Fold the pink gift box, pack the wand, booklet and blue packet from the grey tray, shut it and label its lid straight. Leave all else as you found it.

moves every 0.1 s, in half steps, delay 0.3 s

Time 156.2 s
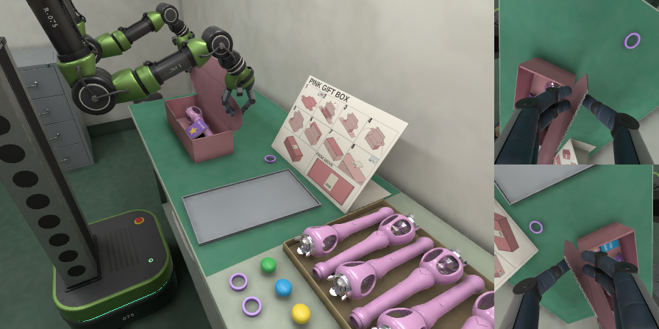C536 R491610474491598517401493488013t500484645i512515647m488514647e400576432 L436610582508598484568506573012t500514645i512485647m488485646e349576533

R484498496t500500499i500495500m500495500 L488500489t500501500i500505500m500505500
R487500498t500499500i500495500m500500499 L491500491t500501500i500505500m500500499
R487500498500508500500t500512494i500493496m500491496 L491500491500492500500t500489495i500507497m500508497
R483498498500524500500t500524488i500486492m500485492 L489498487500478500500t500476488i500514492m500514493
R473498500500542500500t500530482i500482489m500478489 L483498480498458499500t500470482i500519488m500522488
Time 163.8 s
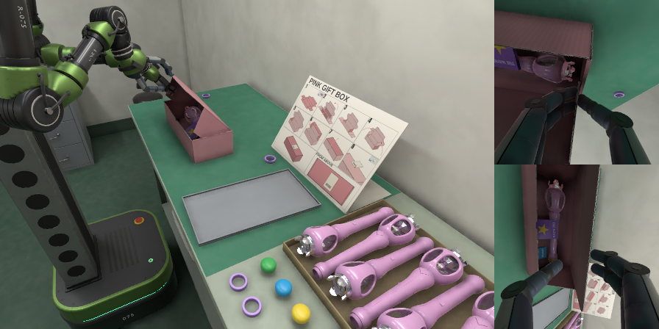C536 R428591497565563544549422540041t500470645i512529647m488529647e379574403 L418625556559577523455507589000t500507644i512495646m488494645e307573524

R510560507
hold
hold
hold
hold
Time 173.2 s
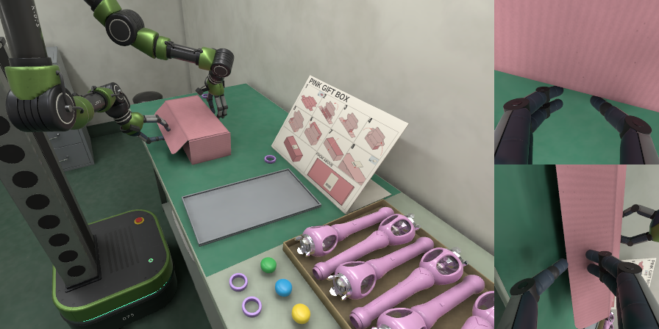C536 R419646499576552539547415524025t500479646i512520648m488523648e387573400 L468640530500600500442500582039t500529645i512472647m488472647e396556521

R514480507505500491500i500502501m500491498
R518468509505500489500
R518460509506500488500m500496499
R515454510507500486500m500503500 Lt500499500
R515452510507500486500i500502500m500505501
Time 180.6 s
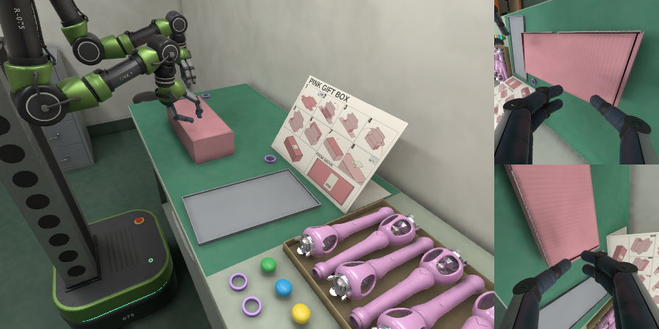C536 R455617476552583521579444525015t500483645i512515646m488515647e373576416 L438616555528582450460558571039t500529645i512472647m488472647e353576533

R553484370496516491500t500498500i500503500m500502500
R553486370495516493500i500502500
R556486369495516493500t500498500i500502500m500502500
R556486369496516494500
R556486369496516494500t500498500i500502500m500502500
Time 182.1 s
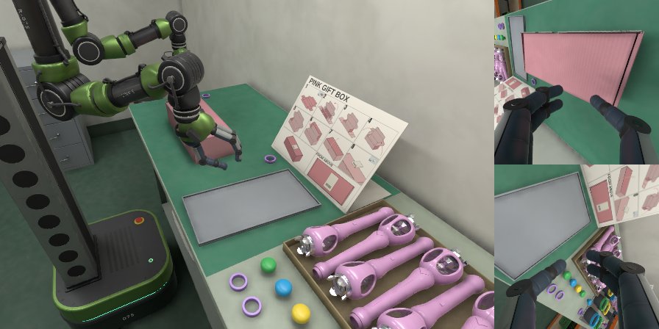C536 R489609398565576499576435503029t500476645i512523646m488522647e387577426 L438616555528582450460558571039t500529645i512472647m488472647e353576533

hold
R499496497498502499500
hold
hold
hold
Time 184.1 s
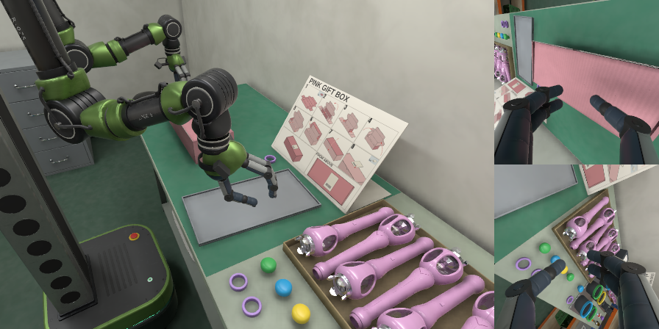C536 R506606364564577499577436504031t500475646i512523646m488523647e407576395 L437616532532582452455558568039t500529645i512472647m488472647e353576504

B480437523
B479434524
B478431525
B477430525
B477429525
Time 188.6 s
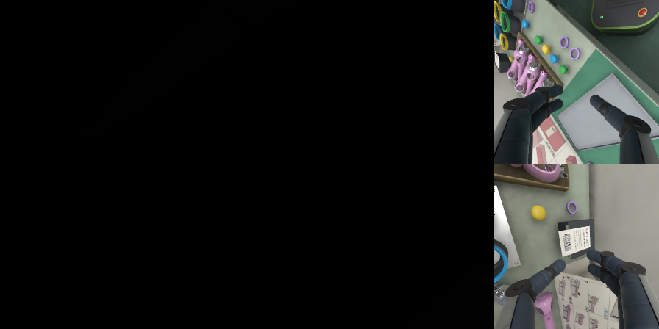C536 R639613277552581528571441539031t500475646i512523646m488523647e538566251 L471616379551582472428558540039t500529645i512472647m488472647e409576315

R497516499
hold
hold
hold
R503514501
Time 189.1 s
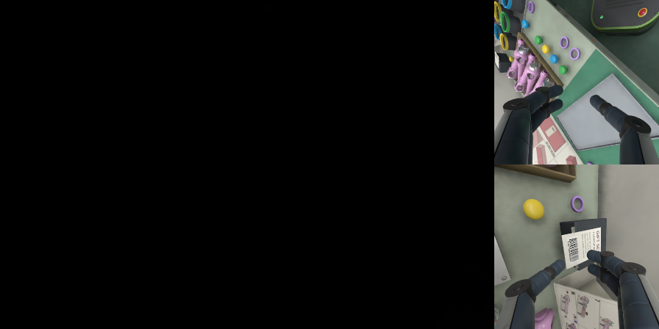C536 R643627279552581528571441539031t500475646i512523646m488523647e542564253 L471616379551582472428558540039t500529645i512472647m488472647e409576315

R507530503
R513544506
R514546508
R517544509
R519540512
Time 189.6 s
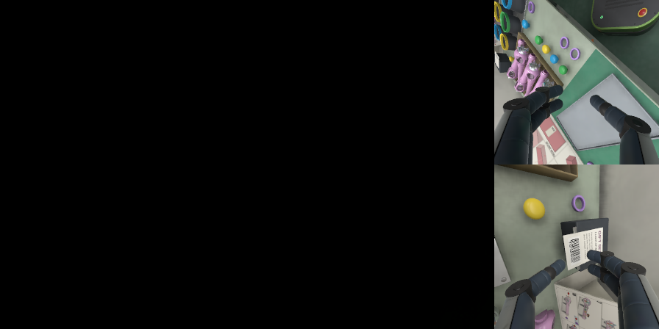C536 R643630279552581528571441539031t500475646i512523646m488523647e543563253 L471616379551582472428558540039t500529645i512472647m488472647e409576315

R521530511
R521518511m500499500
Rt500505499i500497499m500496499
R504498502t500503500i500497500m500496500
R496494498t500505500i500496500m500496500
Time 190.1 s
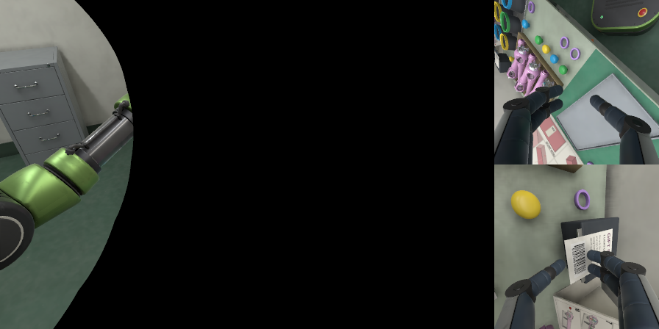C536 R648639281552581528571441539031t500475646i512523646m488523647e550558255 L471616379551582472428558540039t500529645i512472647m488472647e409576315

R493492497t500502500i500499500m500499500
R493492497t500507498i500495499m500494499
R495492499t500505500i500496500m500495500
R495492499
Rt500502501i500497501m500496500
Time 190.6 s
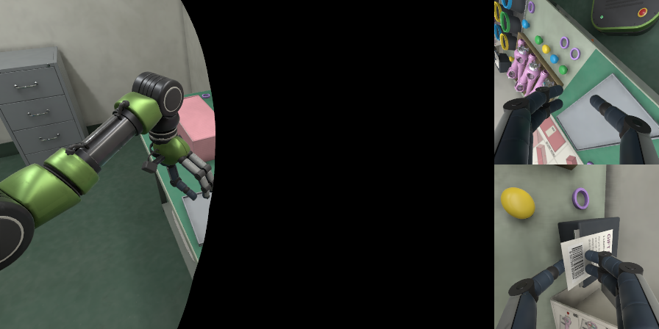C536 R649640282552581528571441539023t500480645i512520646m488519647e552556255 L471616379551582472428558540039t500529645i512472647m488472647e409576315

R495494499t500504500i500496500m500495500
R495494499501500502500t500504500i500496500m500496500
Rt500501500i500499500m500499500
Rt500505499i500496499m500497499
Rt500501500i500497500m500499500
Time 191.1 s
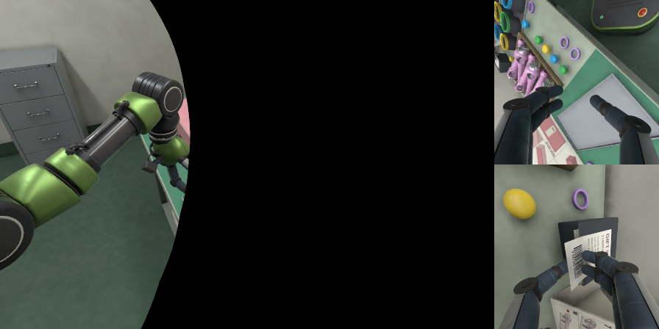C536 R649639282552581528571441539012t500485645i512515647m488513646e551557255 L471616379551582472428558540039t500529645i512472647m488472647e409576315

Rt500503499i500498499m500497499
Rt500507497i500495498m500494498
Rt500513494i500490496m500489496
Rt500513493i500490496m500488495
Rt500511494
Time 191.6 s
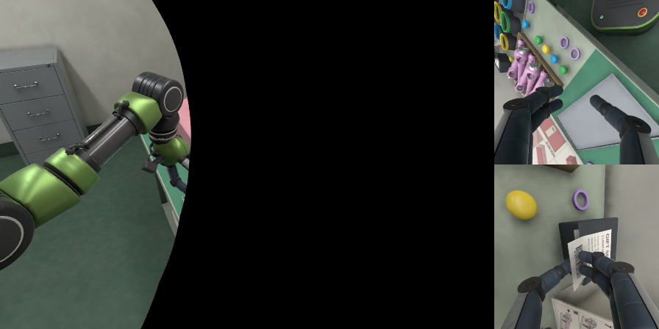C536 R648639282551581528571441539004t500489645i512511646m488510646e551557255 L471616379551582472428558540039t500529645i512472647m488472647e409576315

Rt500510495
hold
hold
hold
Rt500509496
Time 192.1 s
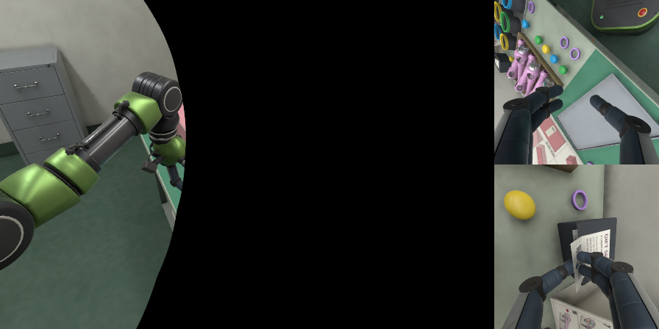C536 R649638282552581528571441539000t500494643i512509645m488509646e551557255 L471616379551582472428558540039t500529645i512472647m488472647e409576315

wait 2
R492496495501502497500
R490492492503502493500
R484484489508502486500
R476474484513500478500
R465456481517500469500
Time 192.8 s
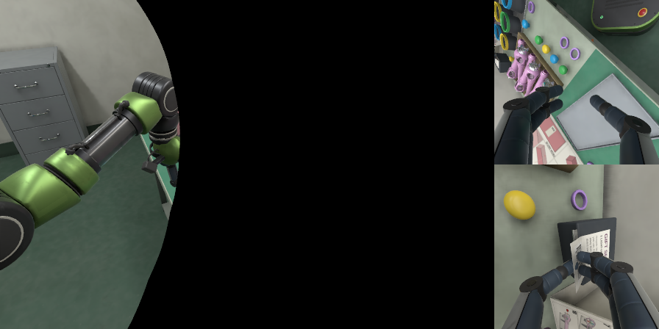C536 R649638282552580528571440538000t500494643i512509645m488509646e551557255 L471616379551582472428558540039t500529645i512472647m488472647e409576315

R457438479521500462500
R451422476524500458500i500491497m500490496
R446412476523500456500
R431408485519502465500
R410412497512504477500
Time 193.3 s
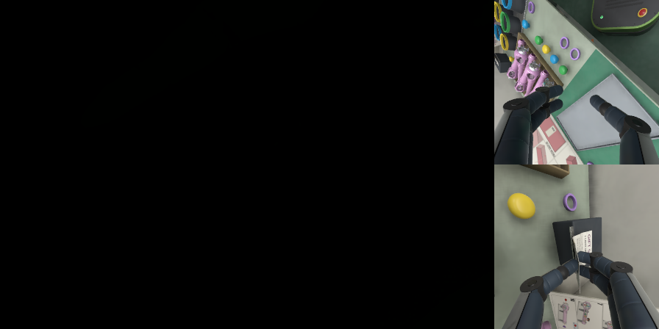C536 R644631279565567535559426532000t500495642i512508645m488507645e536568250 L471616378551582472428558540039t500529645i512472647m488472647e409576315

R387426518502506496500i500490496
R373444533494508513500
R368460544486510527500
R364470548483510534500
R365474550481510539500
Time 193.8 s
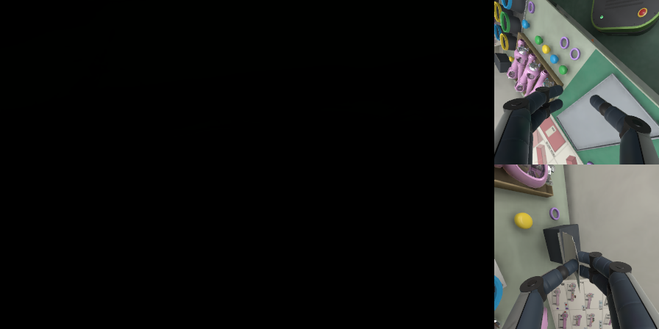C536 R628614278576552539546415524000t500494643i512507645m488506645e510576245 L471616379551582472428558540039t500529645i512472647m488472647e409576315

R363478551483510538500
R363478551491510528500
R360482550502510515500
R360484550509506504500
R359486553516502500500
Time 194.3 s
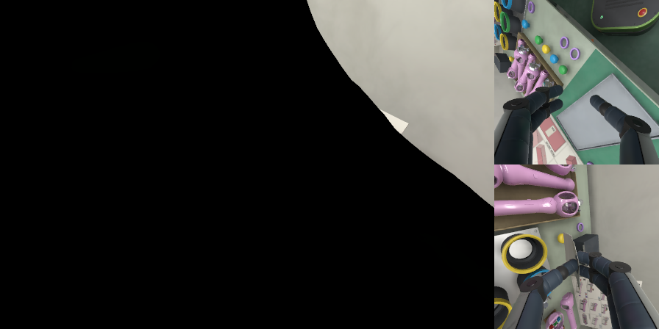C536 R601609288564572527566431528000t500494643i512507645m488506645e500577245 L471616379551582472428558540039t500529645i512472647m488472647e410576315

R364488557513496499500
R367490562511490503500
R370494568500482504500
R372496571494476506500
R373498575487472501500
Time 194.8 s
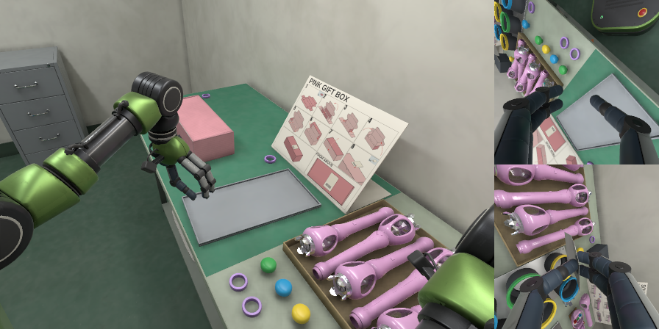C536 R573606299563572529569431522000t500494643i512507645m488506645e486577236 L470616379551582472429558540039t500529645i512472647m488472647e409576315

R374500577488468495500
R374502577496468486500
R374504577508466479500
R373504575517466474500
R373504575523466472500
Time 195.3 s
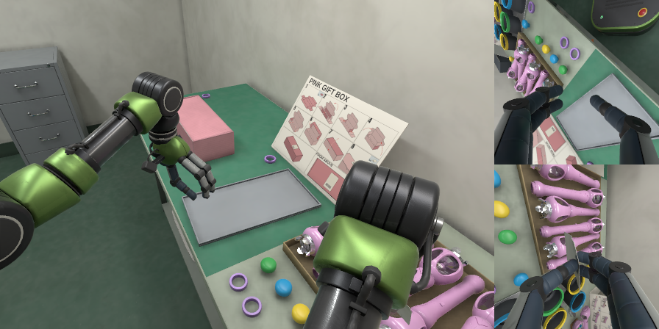C536 R548606314557574535564433537000t500494643i512507645m488506645e486576229 L471616379551582472428558540039t500529645i512472647m488472647e410576315

R373504575526466473500t500508497i500490495m500490495
R374506577529466474500
R374506577530466475500
R374506577531466477500
R374504577531464477500
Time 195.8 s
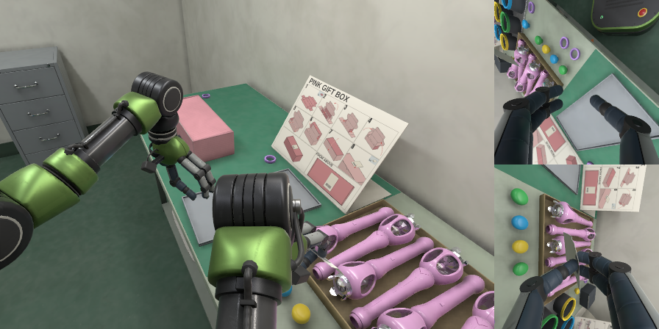C536 R523606330560558555542419540000t500494643i512507645m488506645e492575221 L470616379551582472429558540039t500529645i512472647m488472647e410576315

R380504571530466480500
R411502553521474485500
R447502529
R478500511
hold
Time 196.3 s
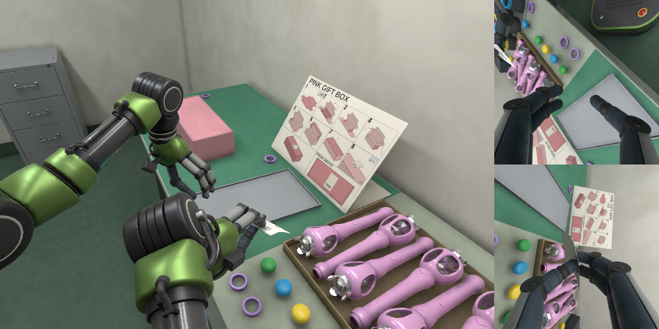C536 R499607346553535577519406529000t500494643i512507645m488506645e499576225 L471616379551582472429558540039t500529645i512472647m488472647e410576315

R497500499503498501500
hold
hold
R499498498500500500500
hold
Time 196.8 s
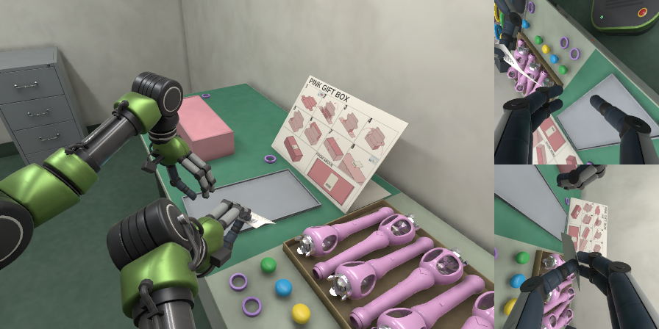C536 R495607348550531581516405527000t500494643i512507645m488506645e500576227 L470616379551582472429558540039t500529645i512472647m488472647e410576315

B501504499
B503509497
B506515495
B507520493
B509525491
B511529490
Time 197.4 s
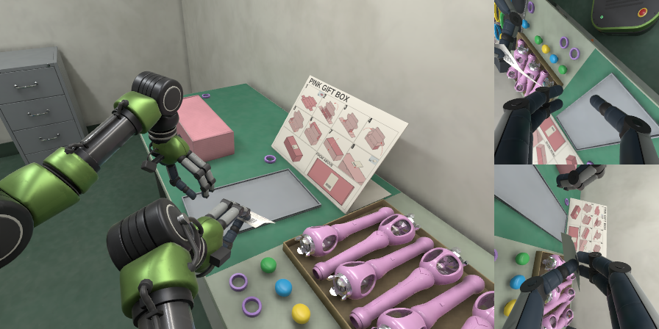C536 R494607349550531581517405526000t500494643i512507645m488506645e499576228 L470616379550582472429557540039t500529645i512472647m488472647e409576317

B513534489
B514538487
B515542485
B517546484
Ri500489494 B518551483
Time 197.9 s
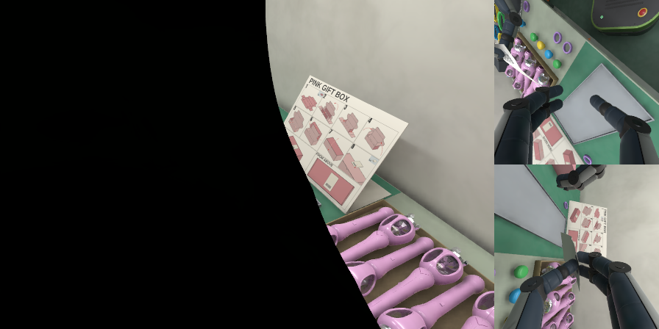C536 R488607359552531579517405526000t500494643i512507645m488506645e489576237 L465616390550582471430558542039t500529645i512472647m488472647e402576329

B520554482
B521558480
B523561479
B524563478
B525565478
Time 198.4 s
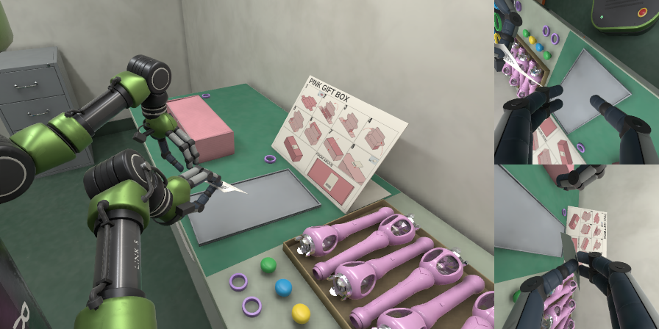C536 R478607376557531576519405525000t500494643i512507645m488506645e472576255 L457616408548582468432558546039t500529645i512472647m488472647e390576351

B525568477
B526570476
B527571475
B528572475
B528573475
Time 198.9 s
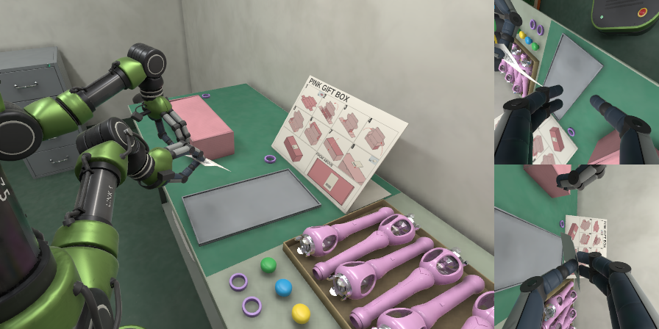C536 R466607400563531571521405523000t500494643i512507645m488506645e451576280 L448616435545582464436558551039t500529645i512472647m488472647e377576383

B528573475
B528573475
B527573475
B527573475
B527572475
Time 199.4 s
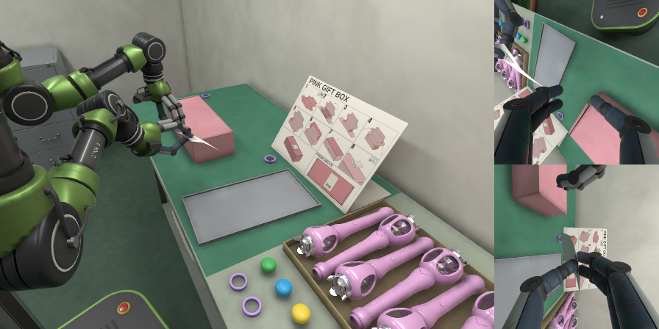C536 R455607429569531565523405521000t500494643i512507645m488506645e429576311 L440616465542582460441558557039t500529645i512472647m488472647e365576420

B527571476
B526569476
B525567477
B524564478
B523562479
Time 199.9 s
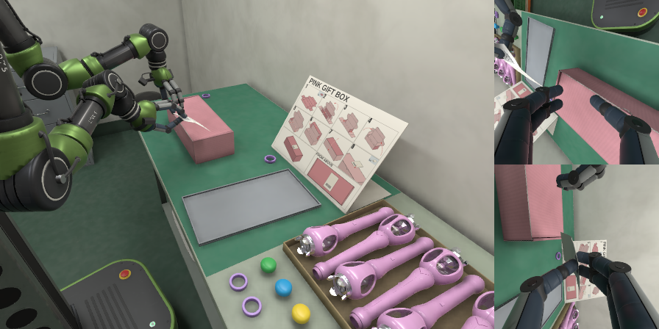C536 R447607459575531559524405519000t500494643i512507645m488506645e410576343 L434616496538582457447558562039t500529645i512472647m488472647e356576457

B522559480
B521556481
B520552482
B518548483
B516544484
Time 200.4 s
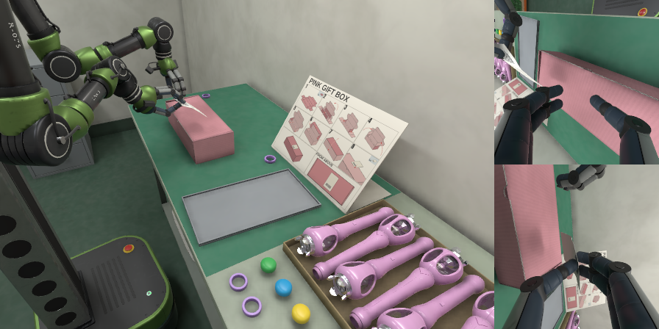C536 R442607486579531553526405517000t500494643i512507645m488506645e396576373 L432616524534582454452558566039t500529645i512472647m488472647e350576491

B515541486
B513537488
B511532489
B509526491
B508522493
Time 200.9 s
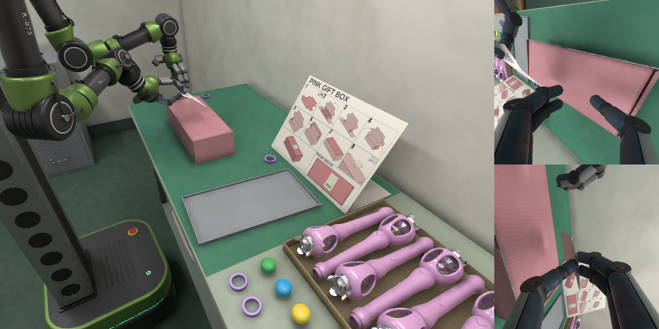C536 R439607506582531548527405516000t500494643i512507645m488506645e387576396 L432616544532582452456558569039t500529645i512472647m488472647e349576517

B506517494
B505512495
B503507497
hold
hold
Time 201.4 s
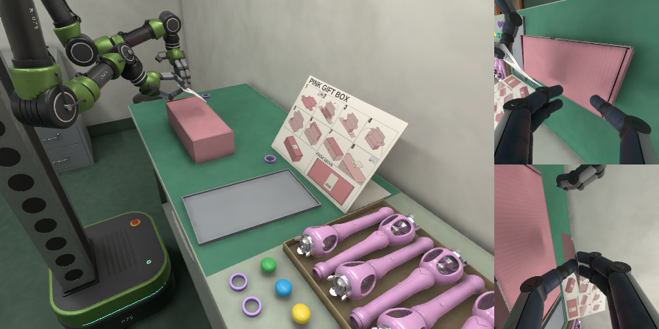C536 R438607517584531545527405515000t500494643i512507645m488506645e382576409 L432616555530582451458558570039t500529645i512472647m488472647e348576530

hold
R509516491500502500500
R519532486500504500500 L503500495
R529546482500506500500 L521504470
R530550480501506498500 L542506441500502500500
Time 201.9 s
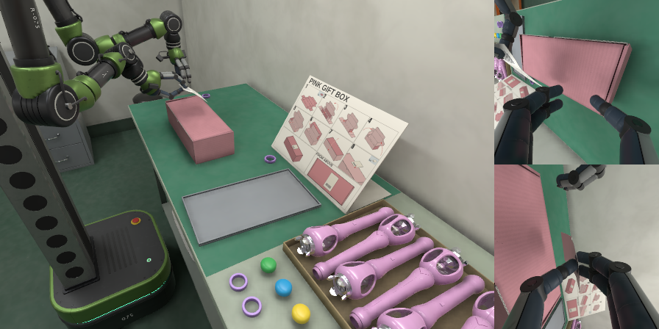C536 R438607518584531545527405515000t500494643i512507645m488506645e382576410 L433616556530582451458558570039t500529645i512472647m488472647e348576532

R520552484 L560510417
R510552487500502500500 L567510404500504500500
R496550491498500508500 L570510402
R487546490495500513500 L568510403500504500500
R482540492491500520500 L568510403
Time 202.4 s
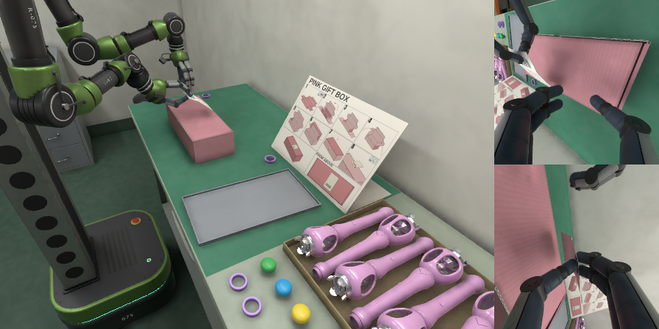C536 R443615515585531542527405514000t500494643i512507645m488506645e381576410 L438617549529582450459558570039t500529645i512472647m488472647e350575531

R482536492487500523500 L567512404
R483532493486500524500 L564522410500502500500
R488530493488500525500 L557536417
R492520498492500518500 L539552442500502500500
L520560468
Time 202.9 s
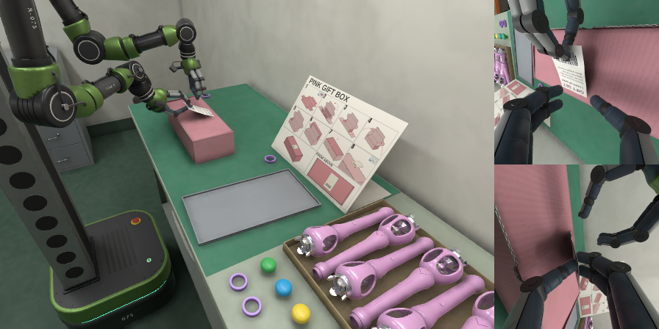C536 R441625513582540541536408517000t500494643i512507645m488506645e380576410 L452620530528582450460557572039t500529645i512472647m488472647e359573529

L506548490
R497500498 L499526497
Lt500503501
Lt500506502
Lt500508502
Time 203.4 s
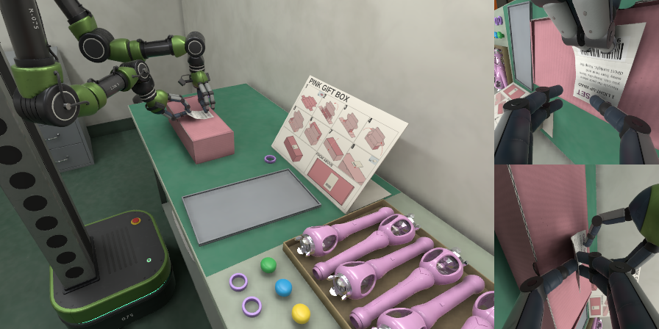C536 R440629512577551538546414522000t500494643i512507645m488506645e381576413 L460629519527582450461557572036t500526645i512472647m488472647e366571527

Lt500509502
L499508497t500510502
L499510497t500511503
Lt500512503
Lt500513503
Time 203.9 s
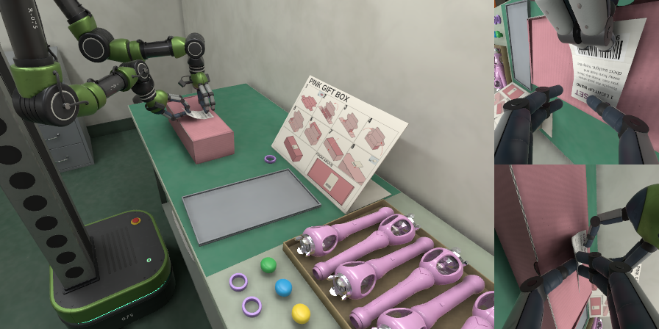C536 R440629512577551538546414522000t500494643i512506645m488506645e380576413 L460630519527582450461557572034t500523644i512472647m488472647e366571527

Lt500514503
Lt500515503
Lt500516503
Lt500517504
Rt500506498i500492496m500492496 L498512499t500518504
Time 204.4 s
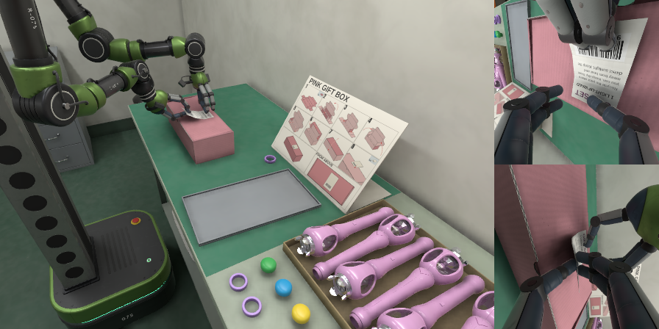C536 R440629512577551538546414522000t500494643i512506645m488506645e380576413 L460630519527582450461557572035t500524644i512472647m488472647e366571527

Rt500502499i500497499m500497499 Lt500519503
Rt500499500i500501500m500501500 Lt500519503
Rt500498500i500502500m500502500 Lt500520503
Rt500497500i500504500m500504500
Rt500497500i500504500 Lt500521503
Ri500502500 Lt500522503
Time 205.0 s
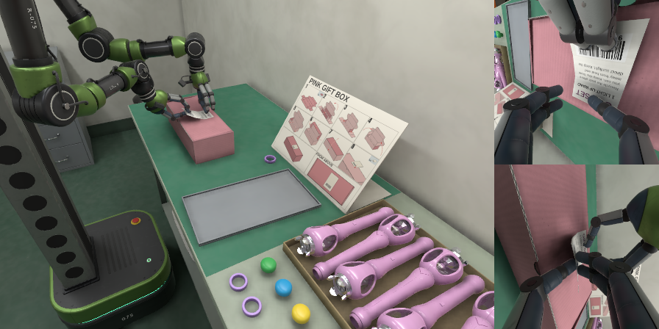C536 R440629512577551538546414522000t500493644i512507645m488507646e380576413 L460629519527582450461557572036t500525645i512472647m488472647e366571527

hold
Rt500499499 Lt500523502
R498500499 Lt500523502
Lt500524502
R495498497 Lt500524502
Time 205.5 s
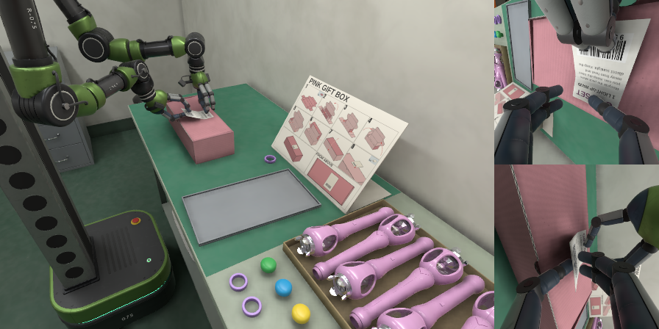C536 R440629512577551538546414522004t500489644i512510645m488511646e380576413 L460629519528582450461557572037t500526645i512472647m488472647e366571527

R495498497t500501499 Lt500524502
R493498496t500502499 Lt500525502
R491498495
R490498494t500503499 Lt500526502
R487498495t500504499
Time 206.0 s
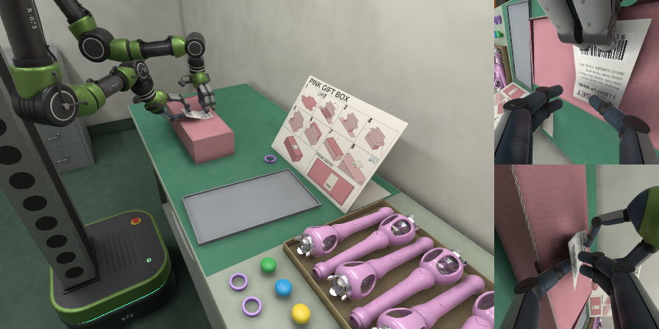C536 R440629512577551538546414522006t500487644i512510645m488511646e380576413 L460629519527582450461557572037t500527645i512472647m488472647e366571526

R487496495t500504498
R485496494t500504498 Lt500527501
R484496491
R482496492t500505497
R482496492 Lt500527501
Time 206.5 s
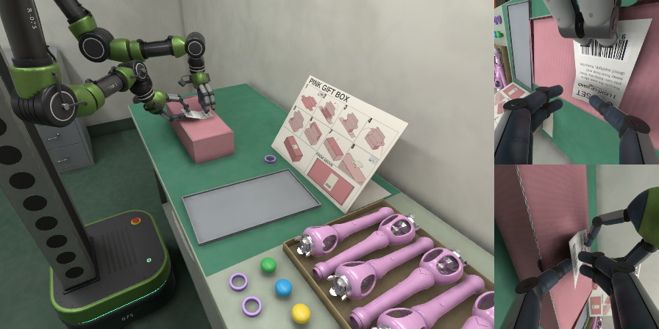C536 R439629512577551538546414522006t500487645i512510645m488511646e380576412 L460629519527582450461557572038t500527645i512472647m488472647e366571526

R480494491
R480494491t500506496 Lt500528502
R480494491
hold
R484496491t500507496 Lt500528502
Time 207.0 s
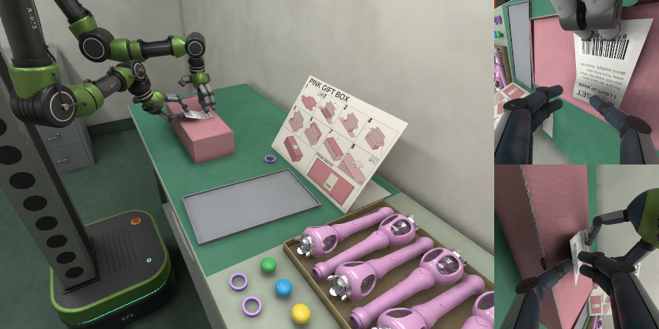C536 R437629511577551538546414522006t500487645i512510645m488511646e380576411 L460629518527582450460557572038t500528645i512472647m488472647e366571526

hold
Rt500499500i500501501m500502500 Lt500528502
Rt500494503i500502501m500503500
Rt500492504i500503502m500503501 Lt500527501
Ri500503501
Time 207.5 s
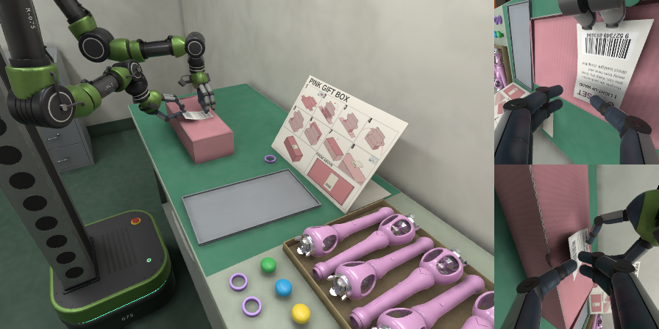C536 R435628509577551538546414522000t500493641i512510645m488511646e380576409 L460629518528582450461557572039t500529645i512472647m488472647e366571526

hold
R504502505t500498501m500501500
R505502507
Lt500526501
hold
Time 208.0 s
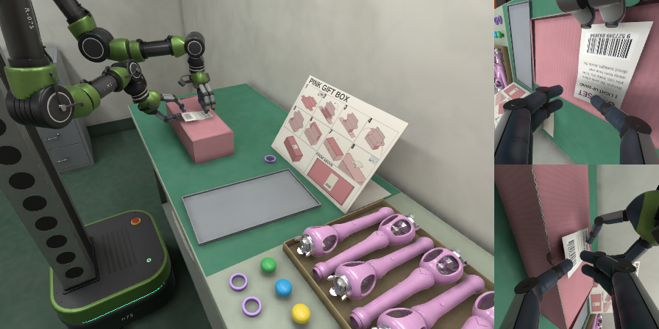C536 R434628509577551538546414522011t500486645i512514646m488514647e380576409 L460628518528582450461557572040t500529646i512472647m488472647e366571526

hold
hold
R490490469495500509500t500499500i500502500m500501500
R481478439491500516500t500497500i500504500m500503500
R491464408485500526500t500497500i500503500
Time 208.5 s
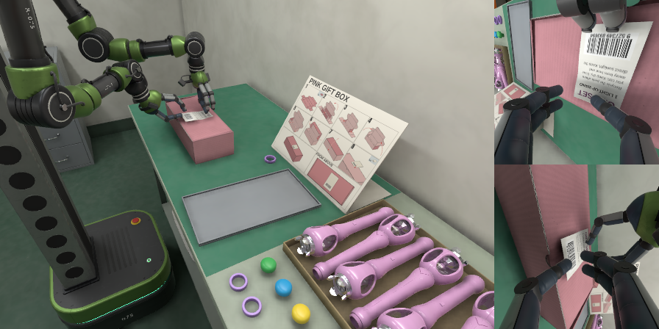C536 R435628510577551538546414522013t500485646i512514647m488514646e381576410 L460628518528582450461557572040t500529646i512472647m488472647e366571526

R512456399483500534500t500496500i500503500m500504500 L495518504
R534452398480500539500t500497500i500503500 L496512503
R545450399479500541500t500496500i500504500m500504500 L495506502
R547450398481500538500 L495502502t500525501
R548450396487500532500t500497500i500504500m500504500 L492498502
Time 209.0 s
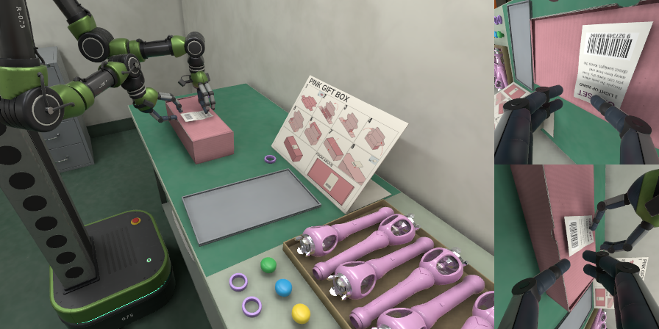C536 R433624498570562535556421527019t500481646i512517647m488517646e376574402 L460628518528582450461557572040t500529646i512472647m488472647e366571526

R547452395500502512500t500497500 L489492503t500521500
R542454400511502492500m500503500 L479488500t500518500
R528468424513502484500 L455490486t500514500
Ri500501500m500501500 L431498471t500508500
L436516471t500501500
